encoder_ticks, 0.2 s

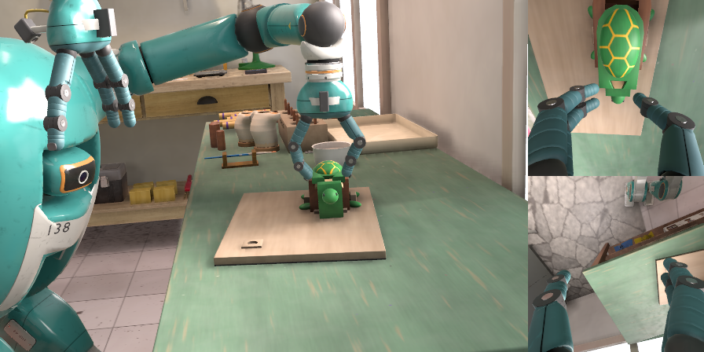R joints 156 96 -88 126 -54 102 154, 357 -256 1019, 0 0 -100, 0 100 0, 126, tips 0 -75 146, 12 74 147, -12 74 147. L joints 128 54 -84 85 -75 89 69, 566 104 879, -2 0 -100, 98 18 -2, 48, tips 0 33 145, 12 -32 147, -12 -31 147. Torso joints 335. Base. Camera 779 -933 1122, -29 93 -23, 96 28 -8
3819,3146,1043,3480,1438,3206,3804,126,0,-75,146,12,74,147,-12,74,147,3500,2662,1096,3018,1191,3065,2833,48,0,33,145,12,-32,147,-12,-31,147,335,0,0,2048

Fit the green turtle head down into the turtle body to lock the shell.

3819,3146,1043,3480,1438,3206,3804,126,0,-75,146,12,74,147,-12,74,147,3505,2662,1098,3016,1195,3071,2832,48,0,33,145,12,-32,147,-12,-32,147,335,0,0,2048
